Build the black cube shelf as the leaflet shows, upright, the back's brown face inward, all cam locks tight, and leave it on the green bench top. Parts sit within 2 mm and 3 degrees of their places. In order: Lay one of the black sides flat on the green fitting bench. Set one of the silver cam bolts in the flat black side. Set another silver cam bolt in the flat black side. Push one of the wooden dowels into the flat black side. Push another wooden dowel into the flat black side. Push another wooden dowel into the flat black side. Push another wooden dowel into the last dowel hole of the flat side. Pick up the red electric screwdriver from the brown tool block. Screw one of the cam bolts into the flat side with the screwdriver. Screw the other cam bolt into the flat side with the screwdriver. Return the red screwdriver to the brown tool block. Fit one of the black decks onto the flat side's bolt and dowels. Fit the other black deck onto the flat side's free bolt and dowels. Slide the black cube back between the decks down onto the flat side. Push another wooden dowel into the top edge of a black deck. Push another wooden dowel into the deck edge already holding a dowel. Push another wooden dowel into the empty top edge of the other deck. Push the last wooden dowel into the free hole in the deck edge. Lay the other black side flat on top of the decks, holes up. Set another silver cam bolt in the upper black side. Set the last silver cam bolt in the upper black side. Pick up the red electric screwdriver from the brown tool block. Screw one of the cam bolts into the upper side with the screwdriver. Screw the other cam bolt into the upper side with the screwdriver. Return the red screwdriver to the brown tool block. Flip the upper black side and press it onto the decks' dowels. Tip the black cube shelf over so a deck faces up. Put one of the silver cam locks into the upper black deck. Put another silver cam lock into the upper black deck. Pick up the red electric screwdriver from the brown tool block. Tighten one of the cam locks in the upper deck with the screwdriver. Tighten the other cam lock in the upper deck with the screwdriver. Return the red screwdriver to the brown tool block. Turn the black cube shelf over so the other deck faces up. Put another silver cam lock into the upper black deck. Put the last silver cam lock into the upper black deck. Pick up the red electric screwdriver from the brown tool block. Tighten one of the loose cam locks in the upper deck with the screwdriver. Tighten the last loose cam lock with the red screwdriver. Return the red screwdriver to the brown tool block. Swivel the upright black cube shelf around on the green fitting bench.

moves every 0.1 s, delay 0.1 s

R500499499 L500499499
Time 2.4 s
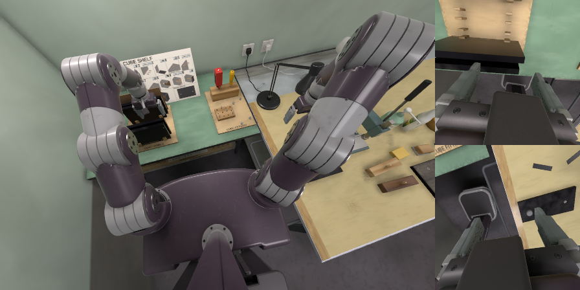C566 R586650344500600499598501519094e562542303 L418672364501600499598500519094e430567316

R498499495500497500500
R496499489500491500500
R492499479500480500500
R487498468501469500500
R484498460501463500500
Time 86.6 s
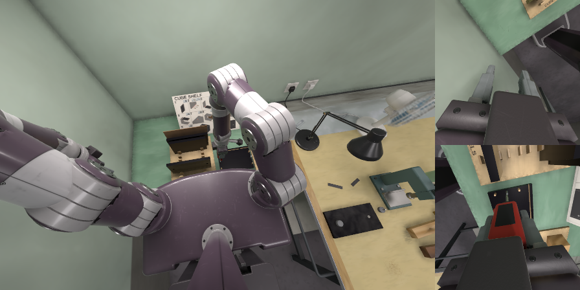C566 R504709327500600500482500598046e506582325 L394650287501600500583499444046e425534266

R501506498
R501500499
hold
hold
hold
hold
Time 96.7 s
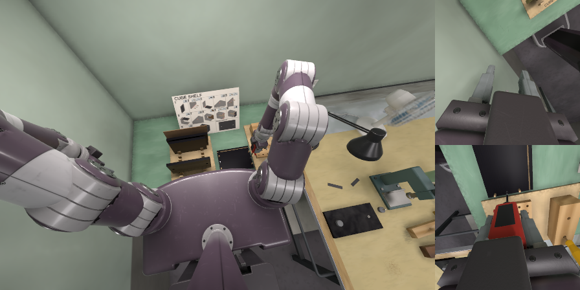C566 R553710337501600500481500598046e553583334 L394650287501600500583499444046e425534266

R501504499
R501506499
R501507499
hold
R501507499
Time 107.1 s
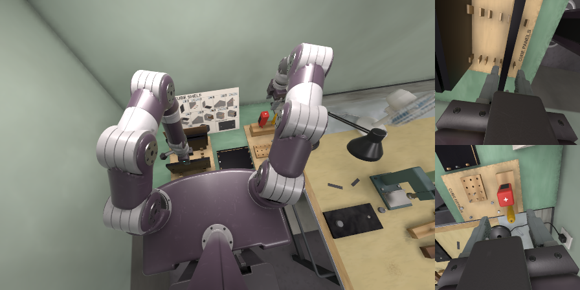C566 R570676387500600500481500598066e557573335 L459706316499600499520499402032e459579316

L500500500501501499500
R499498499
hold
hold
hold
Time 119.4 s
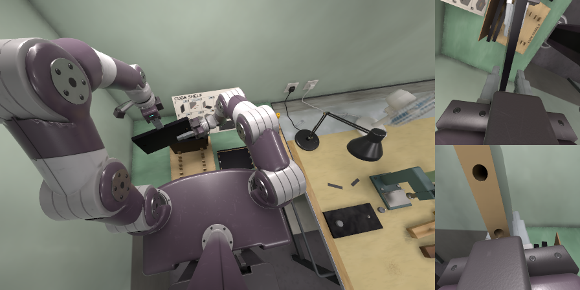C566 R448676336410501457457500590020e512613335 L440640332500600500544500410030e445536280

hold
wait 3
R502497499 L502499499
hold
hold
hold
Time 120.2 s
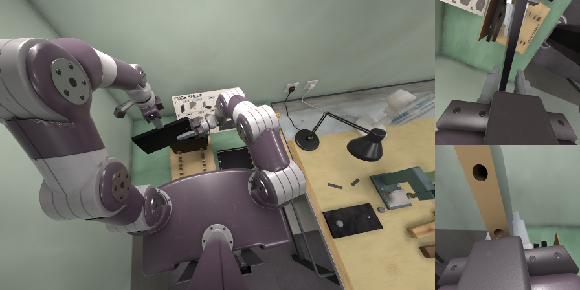C566 R448676336410501457457500590020e512613335 L440640332500600500544500410030e445536280

R502497503497505499500
R505495507495512497500
R509493512491519494500
R512492516488524492500
R514492518485526492500
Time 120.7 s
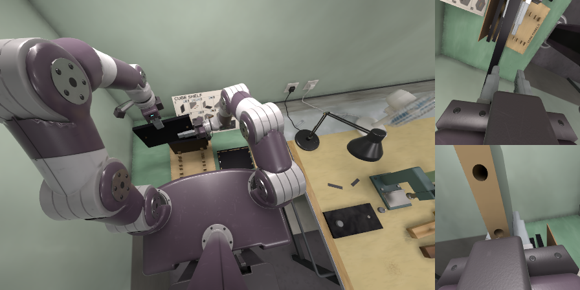C566 R451675341402508483484515598020e516604335 L440640332500600500544500410030e445536280

R516493518483527494500
R517493517481527495500
R518493516479527496500
R519493515477527498500
R521494514477527500500
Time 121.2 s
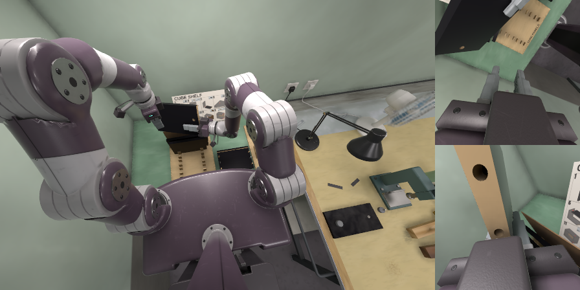C566 R461672351407522529537548580020e517590331 L440640332500600500544500410030e445536280

R522495513476526502500
R523496512475527503500
R524496510475527505500
R525496509475528506500
R525497507475528508500
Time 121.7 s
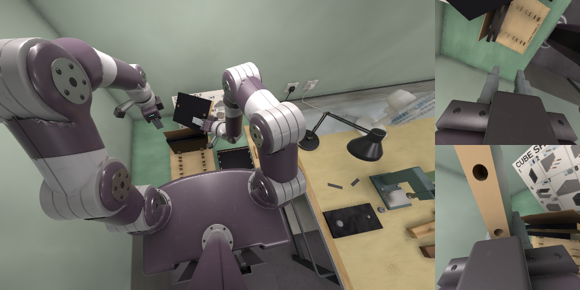C566 R474671358430542558562575522020e515578325 L440640332500600500544500410030e445536280

R526498505475529509500
R526499504476529510500
R526499502476529510500
R527500501477530511500
R527500500478531511500
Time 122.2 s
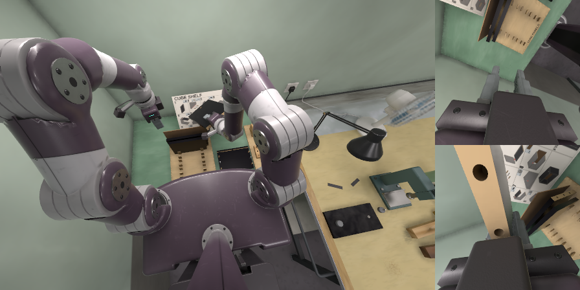C566 R489672359457563564543577453020e515566320 L440640332500600500544500410030e445536280

R528501499478532512500
R529501499478532512500
R530502497479532510500
R531501495480532509500
R533503493480533509500
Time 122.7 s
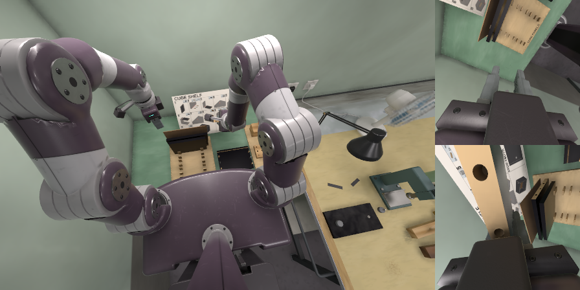C566 R505674358480583551489550414020e521557318 L440640332500600500544500410030e445536280

R535505492480534508500
R535508490481534506500
R536510488482535505500
R536513485482536504500
R538515483483537503500
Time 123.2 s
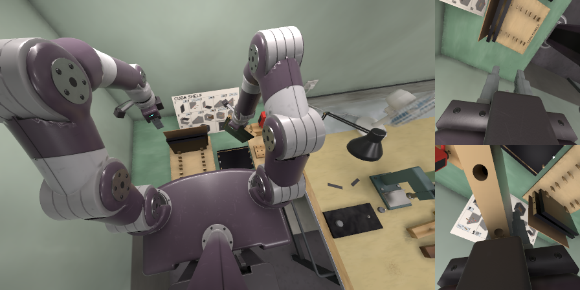C566 R523680352495597525432514428020e530556321 L440640332500600500544500410030e445536280

R541518480484537502500
R543521478485537502500
R541528477488532501500
R535532480493524500500
R522529486496513500500e518529512 Le500499501
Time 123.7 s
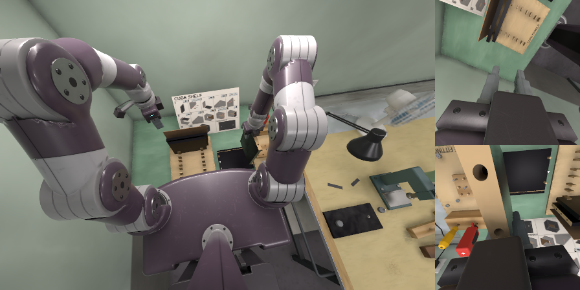C566 R543693342500600502402500478020e543566329 L440640332500600500544500410030e445536280

R509522493e508524504 Le499499502
R501511497
hold
hold
hold
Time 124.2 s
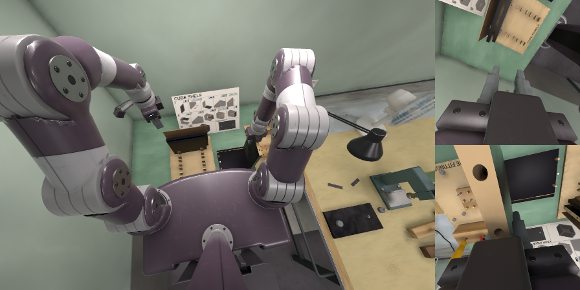C566 R546699340500600500402500482020e545572330 L440639332500600500544500410030e445536281

hold
hold
R500500498
R499500498
hold
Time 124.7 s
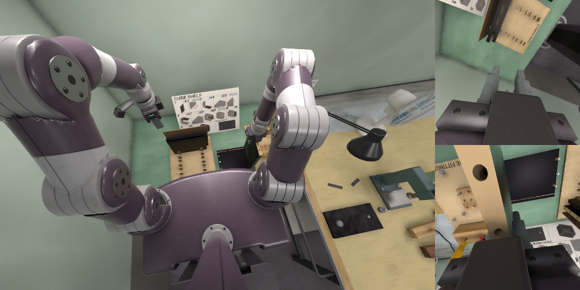C566 R545699340500600500402500482020e545573330 L440639332500600500544500410030e445536281

hold
hold
R503500502
R507503506
R512506511500501499500e510507520 Le500501501
R514508512e511508524 Le500502501
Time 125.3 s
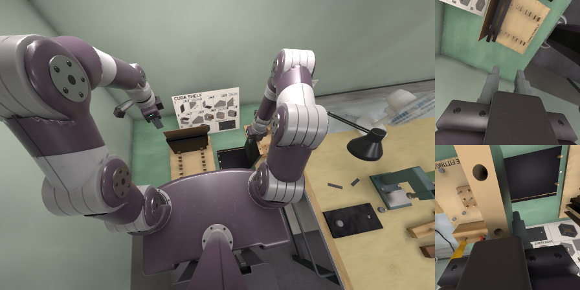C566 R548701344500600500402500482020e548574334 L440640332500600500544500410030e445536281

R509509508
R504508502
R500506498
R499504497
R499502497
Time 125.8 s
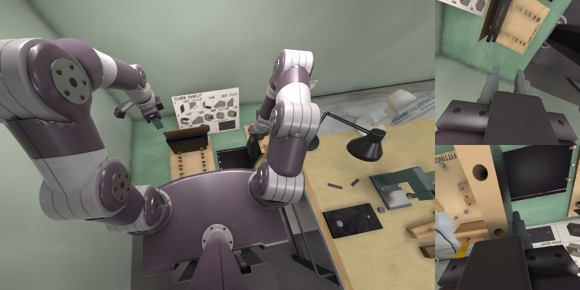C566 R551706346501600500402501482020e550579338 L440640332500600500544500410030e445536280

R499499498499500500500
hold
hold
hold
hold
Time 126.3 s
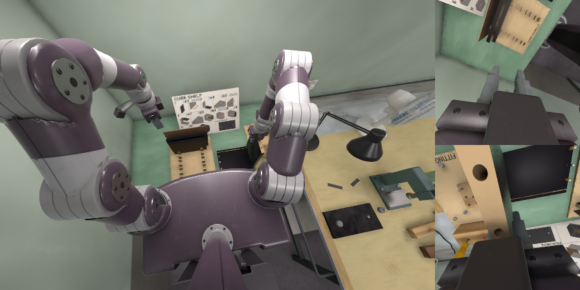C566 R551707346500600500402500482020e550579338 L440640332500600500544500410030e444536280

R499503497
R499508497e500511498 Le500500500
R499510497e500513497 Le500501502
R499510497e500512498
R500510497e500512500 Le500499501
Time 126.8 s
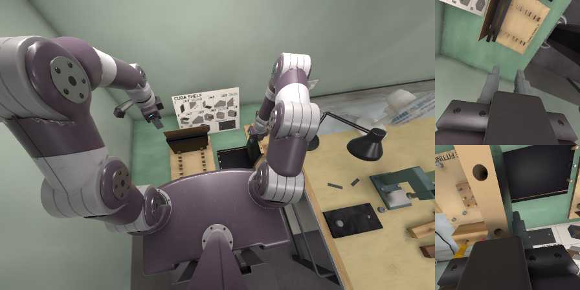C566 R551708347501600500402501482020e550581338 L440639332500600500544500410030e445536281

Re500510499
hold
hold
hold
hold
R499502497
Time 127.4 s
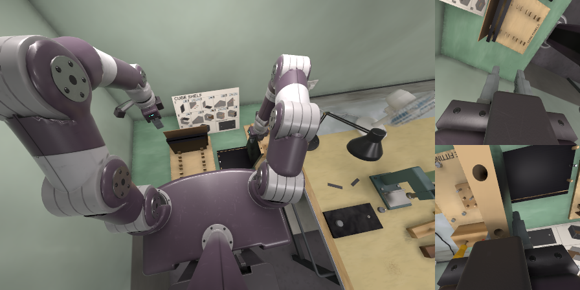C566 R551709347500600500402500482020e550582338 L440640332500600500544500410030e445536281

R499500498500500500510
R500499498500500500506
hold
hold
R499498498
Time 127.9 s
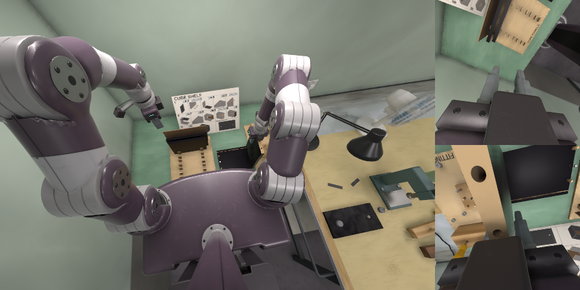C566 R551709346500600500402500482026e550582337 L440639332500600500544500410030e445536281

R499496499
R499492500
R499490499
R499491499
R499494498
